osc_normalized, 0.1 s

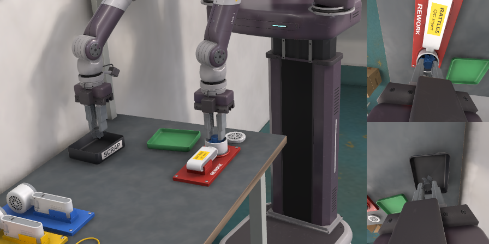R 606 -258 83, 1 1 -100, 18 -98 -1, 22. L 469 45 65, 1 0 -100, 17 -99 0, 23. Base. Camera 1692 901 750, -72 -57 -40, -59 80 -7

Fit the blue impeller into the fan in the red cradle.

[0.000, 0.000, 0.000, 0.000, 0.000, 0.000, 1.00, 0.003, -0.002, 0.000, 0.000, 0.000, 0.000, 1.00, 0.000, 0.000, 0.000]
